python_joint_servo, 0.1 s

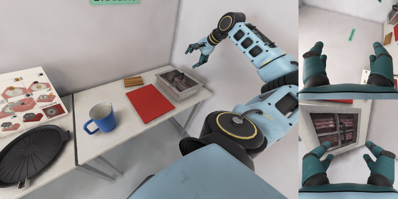R joints 79 109 -58 90 97 -79 -5, 388 -637 276, 53 -11 -84, 82 -17 54, 80, tips 18 -48 131, 19 48 131, -19 48 131, -19 -48 131. L joints 24 34 25 128 112 -65 -8, 411 202 456, 42 -88 22, -9 -28 -95, 112, tips 19 66 131, 19 -66 131, -19 -66 131, -19 66 131. Torso joints 683. Base. Camera 113 -54 535, 53 -45 -72, -65 -76 0
right.servo_j([1.385, 1.902, -1.016, 1.579, 1.688, -1.375, -0.080])
right.gripper.move(0.080)
right.move_thumb(0.018, -0.048, 0.131)
right.move_index(0.019, 0.048, 0.131)
right.move_middle(-0.019, 0.048, 0.131)
right.move_ring(-0.019, -0.048, 0.131)
left.servo_j([0.425, 0.600, 0.431, 2.226, 1.950, -1.134, -0.138])
left.gripper.move(0.112)
left.move_thumb(0.019, 0.066, 0.131)
left.move_index(0.019, -0.066, 0.131)
left.move_middle(-0.019, -0.066, 0.131)
left.move_ring(-0.019, 0.066, 0.131)
torso.move(0.683)
base.move(0.000, 0.000, 0.000)

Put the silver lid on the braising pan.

finish()
